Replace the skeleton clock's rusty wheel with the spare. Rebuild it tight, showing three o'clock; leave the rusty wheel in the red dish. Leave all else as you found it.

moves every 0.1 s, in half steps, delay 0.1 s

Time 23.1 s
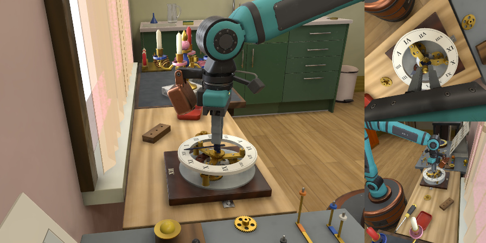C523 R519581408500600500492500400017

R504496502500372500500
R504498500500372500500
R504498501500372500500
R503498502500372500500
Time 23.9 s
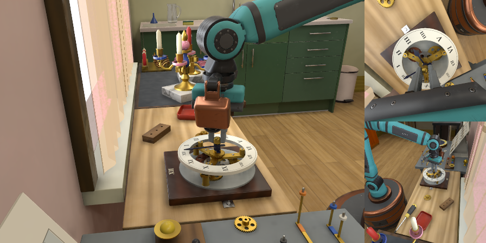C523 R519581407500600500600500495017

R504498502500372500500
R504498503500372500500
R503498503500372500500
R503498502500372500500
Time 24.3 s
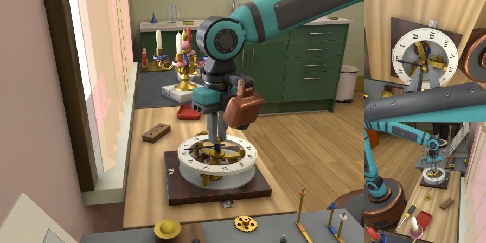C523 R519581407500600499574500568017

R503498503500380500500
R503498500500416500500
R503498501500458500500
hold
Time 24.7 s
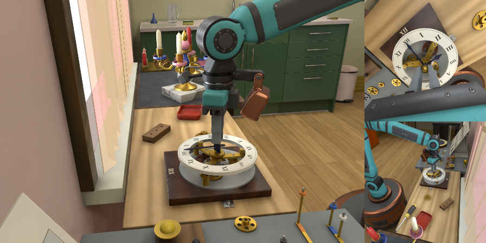C523 R519581407500600500526500597017

hold
hold
R502498501500500500512
hold
